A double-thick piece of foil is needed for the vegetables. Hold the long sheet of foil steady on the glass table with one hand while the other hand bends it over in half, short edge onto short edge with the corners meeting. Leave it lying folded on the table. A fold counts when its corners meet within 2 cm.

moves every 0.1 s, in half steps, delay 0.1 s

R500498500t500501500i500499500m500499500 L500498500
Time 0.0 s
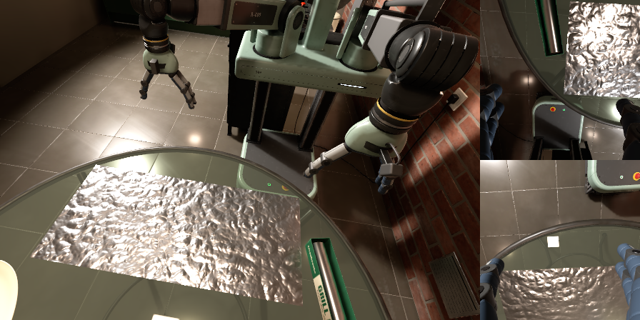C550 R454607393500600500599500486126t500425646i512574647m488574647e471550410 L560593316500600500401500514126t500575645i512426647m488426647e570537339

R496498487t500512500i500488500m500488500 L491506504496506503500
R488500462 L478518513488512505500
R481500444t500511499i500489499m500489499 L465528520483520507500
R476502432t500507499i500490499m500490499 L460534522481524511500
R475504429t500506500i500489500m500489500 L458536521481524511500
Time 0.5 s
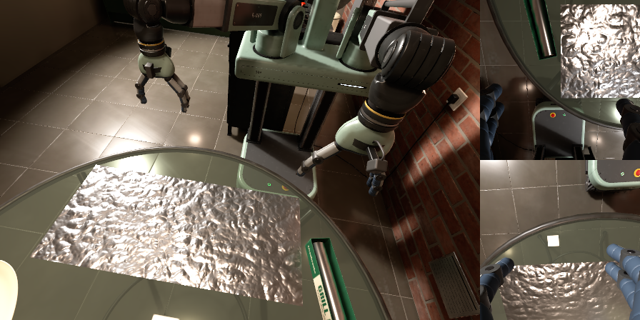C550 R451607387500600500599500486105t500438646i512560647m488560647e469550406 L556596318497600494402499522126t500575645i512426647m488426647e569540343

R475508429t500506500i500488500m500488500 L460538522479524512500
R477510430499500502500t500506500i500488500m500488500 L462538521479524512500
R477512430t500507500i500488500m500488500 L462540521479526512500
R476514432t500508500i500488500m500488500 L466540519479526510500
R476518432t500509500i500488500m500488500 L469540518479526510500
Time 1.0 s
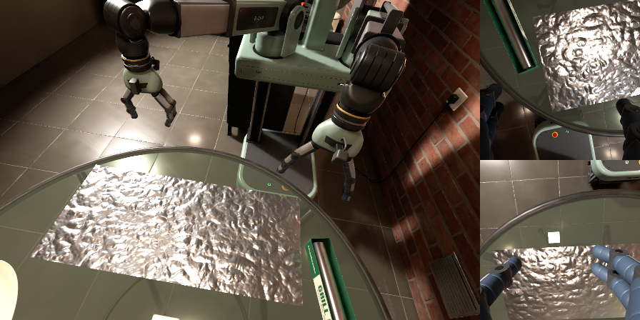C550 R446609372500600500599500486079t500447646i512543647m488543647e463551392 L547604322487597481408496539126t500575645i512426647m488426647e567548355

R478520433t500509500i500490500m500490500 L470542519479524510500
R478524433t500509500i500495500m500495500 L471542517479524512500
R477526435499500502500t500509500i500496500m500496500 L474544516479524512500
R478532437t500511500 L478544513479524512500
R480534438t500502500i500496500m500496500 L480544512479526510500
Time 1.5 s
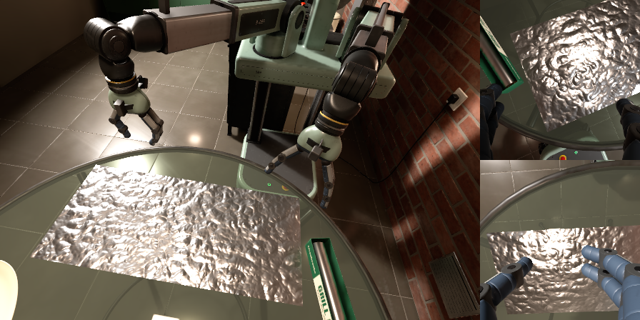C550 R441614358499600500599501486055t500461646i512532647m488532647e458555379 L541613325476592469417497556126t500575645i512426647m488426647e568558365

R480538441t500504499i500494499m500494499 L481544511479526510500
R480544445t500502500i500499500m500499500 L484546510479526510500
R483550449501500503500t500506499i500498499m500498499 L487546509479524512500
R484556456t500503500i500503500m500503500 L492546507480524512500
R489560463 L495546506480524512500
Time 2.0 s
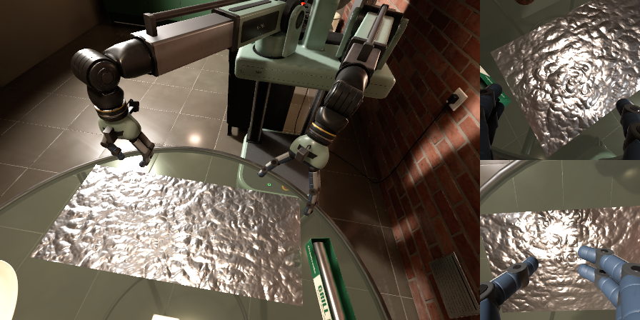C550 R437624347499600501599501486044t500467645i512528646m488528646e453562367 L537623327463585462429501570126t500575645i512426647m488426647e571570372

R491562473 L498548504481522511500
R495564484 L498552504482520509500
R497562492 L499558502486516506500
R501560498 L501564503
R501556498 L502568501
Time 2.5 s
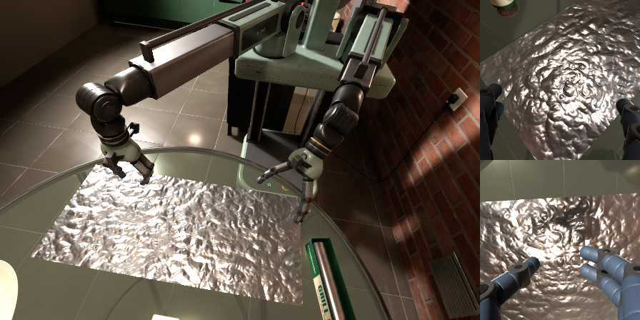C550 R435637342498600501599502486046t500468645i512531646m488531646e452574362 L536634328452577458440506580126t500575645i512426647m488426647e576582375

R502554501 L502570501
R500542500 L502558501
R502526501
hold
L500502500
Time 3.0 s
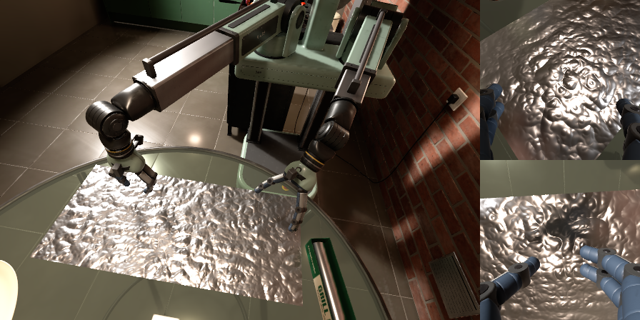C550 R435646342498600501599502486046t500468645i512531646m488531646e452583362 L536646328451576458441506580126t500575645i512426647m488426647e577593375

hold
hold
hold
hold
R502496501 L502496501
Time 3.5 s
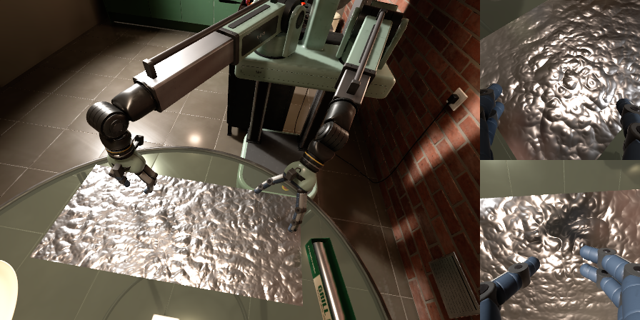C550 R435646342498600501599502486046t500468645i512531646m488531646e452583362 L536646328451576458440506580126t500575645i512426647m488426647e577593375

R502494501
hold
hold
hold
R500508500 L500508500
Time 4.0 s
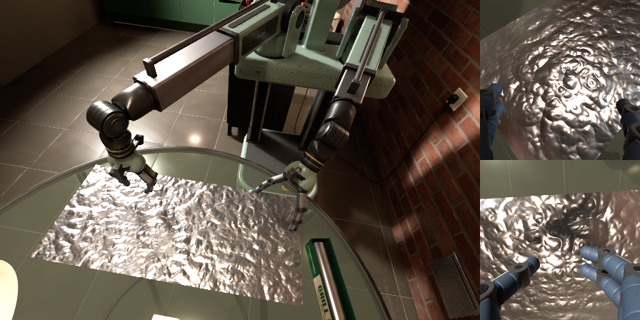C550 R436646342498600501599502486046t500468645i512531646m488531646e452582362 L536646328451576458440506580126t500575645i512426647m488426647e577593375

R500520500 L500520500
R500528500 L500528500
R500532500 L500532500
R497530501 L500532500
R497528501 L500532500
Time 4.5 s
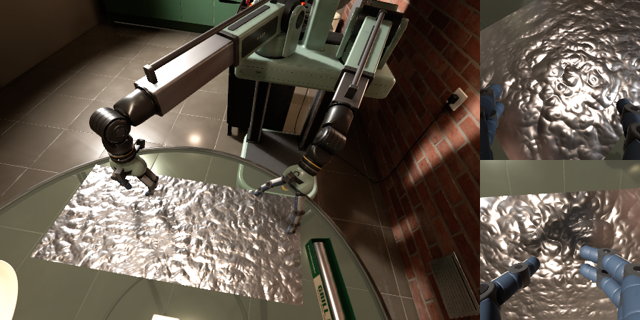C550 R435651342498600501599502486046t500468645i512531646m488531646e452586362 L536651328451576458440506580126t500575645i512426647m488426647e577597375

R499520502 L499522502
hold
hold
hold
hold
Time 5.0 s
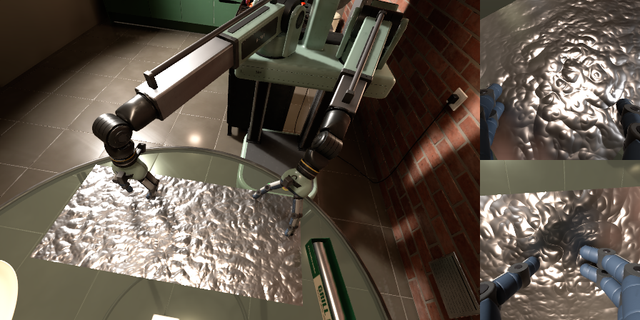C550 R435654342498600501599502486046t500468645i512531646m488531646e451590362 L535654328451576458440506580126t500575645i512426647m488426647e576600375

R501502498 L503504499
R501506498 L503506499
R501506498 L502508501
R500504500 L500506500
R500504500
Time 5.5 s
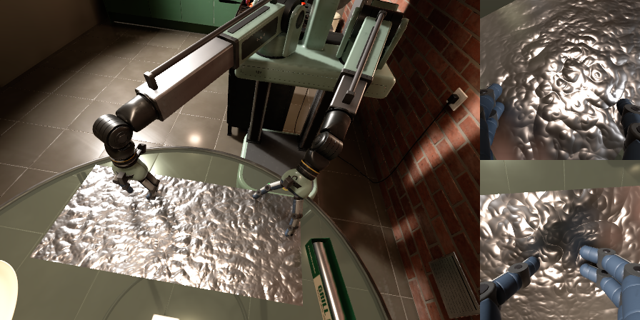C550 R435655342498600501599502486046t500468645i512531646m488531646e451590361 L535655328451576458440505580126t500576645i512426647m488426647e576601375

Ri500501501m500501501
hold
hold
R502506510499504502500m500501501 L501506498499504497500
R504506522499508502500i500501501 L502506496499508497500t500499501
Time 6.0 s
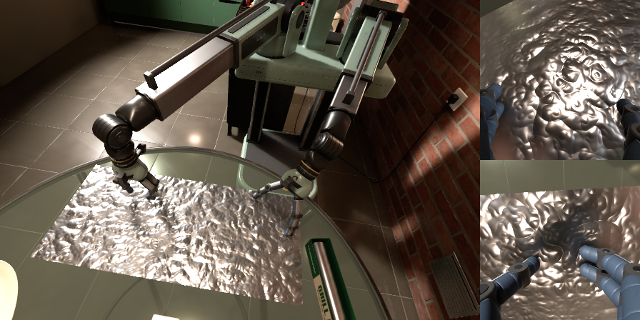C550 R435655342498600500599502486045t500468645i512530646m488530646e451590362 L535655328450576458440505580126t500576645i512426647m488426646e576601375

R509506540501514503500 L501506494499514497500
R512506555502518501500 L502506492498518499500t500498501
R515506564502520501500i500502501 L500506491498522499500
R515506568502522501500m500502501 L498506490498524499500
R517506569502522501500 L495506488499524497500
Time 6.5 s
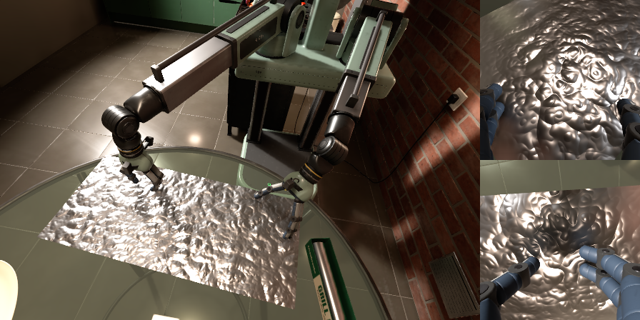C550 R437655353498600500596502473045t500468645i512530646m488530647e454590372 L535655327446576465450505587126t500576645i512426647m488426646e578601370

R517506569502522501500 L495506488499524497500
R520506568502522501500i500502501 L492506489498524499500t500497500
R520506568502524501500 L490506488498524499500
R520508568502524501500i500502501 L488506489498524499500t500497501
R520508564502522501500 L488506489498524499500
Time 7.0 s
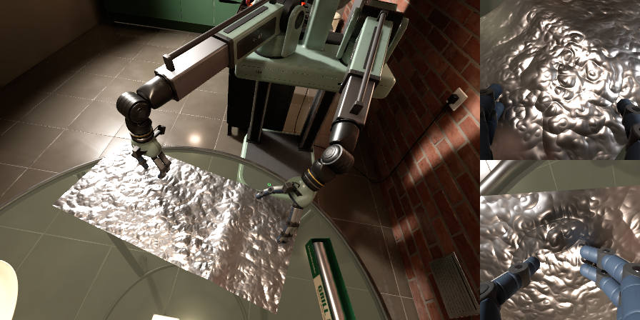C550 R440655365498600500592502460046t500468645i512531647m488531647e457590382 L533655325441576473463505593126t500576644i512426647m488425646e579601364

R518508554502518501500 L488506492498520499500
R514506543502514501500 L490506493498516499500t500496502
R508504529502510501500 Lm500501501
R504496515 L497508496
R502476505
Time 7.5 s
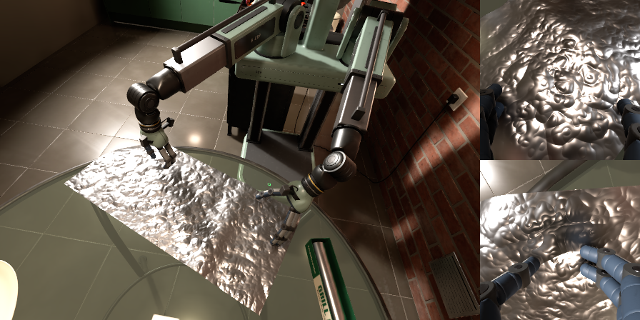C550 R443655374499600500586501449047t500468645i512531647m488532647e461589392 L531655324438576480474505596126t500576645i512426647m488425647e578602359

R501458503m500501500 Lt500496502
R499456502488504496500i500499499m500499499 Lt500495502
R494470504478508491500 Lm500502500
R487482504467510486500
R480490508462512481500
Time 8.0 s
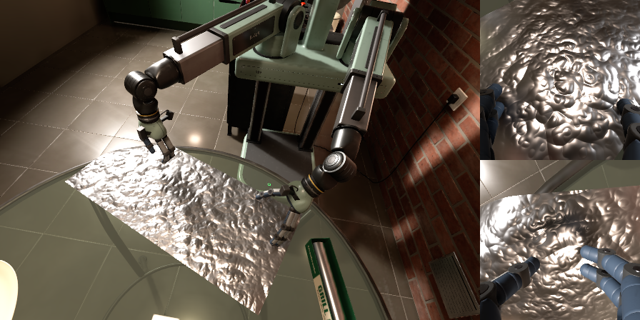C550 R443648375501600493585495447046t500468645i512531647m488531647e460584395 L531655324438576480474505597126t500576645i512426647m488426647e578602358

R474494512461512480500 Lt500495502
R467496512460512482500
R459496515460512482500
R452496516460514482500 Lt500494502
R444498519460514482500
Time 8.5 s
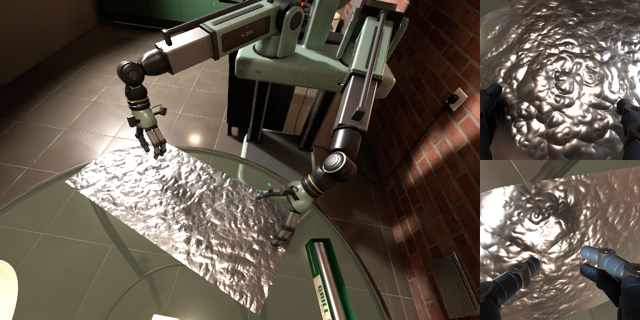C550 R437647377513593465578469445046t500468645i512531647m488531646e450586411 L531655324438576480475505597126t500576645i512426647m488426646e578602358

R436498520460514482500 Lm500502501
R428498522460512482500
R423498524460512482500
R417500528460512482500
R412502528460514482500
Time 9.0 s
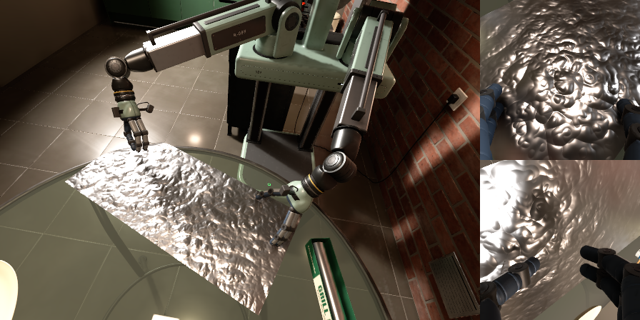C550 R423647380520577439567444451046t500468645i512531647m488531646e435594426 L531655324438576480475504597126t500576645i512426647m488425646e578602358

R405502528460514482500 Lt500494503m500503502
R400502530460514482500
R392502533460512482500
R394504532462512483500 Lt500494502m500503501
R423502524472508488500
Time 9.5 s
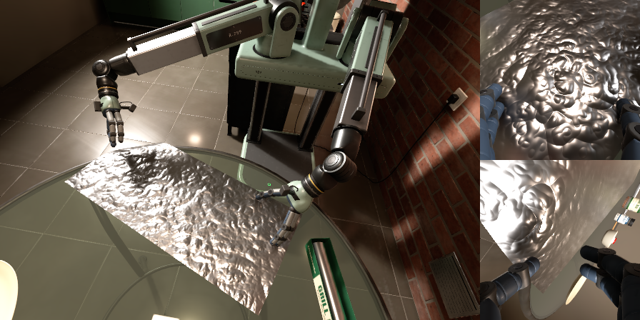C550 R400647387522550416552421467046t500468645i512531647m488531646e410609444 L531655324438576480474505597126t500575646i512426647m488426647e578602358

hold
R486498502 Lm500504501
R498498499
hold
Lt500493502
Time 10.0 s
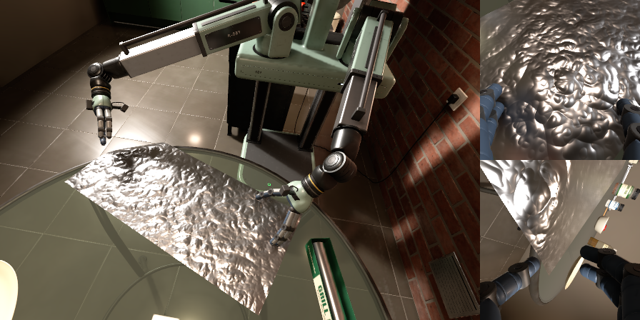C550 R395647388522544413549418471046t500468645i512531647m488531646e405612447 L531655324438576480475505597126t500575645i512426647m488426646e578602358

R501498498
hold
R500498496
hold
Lt500494503
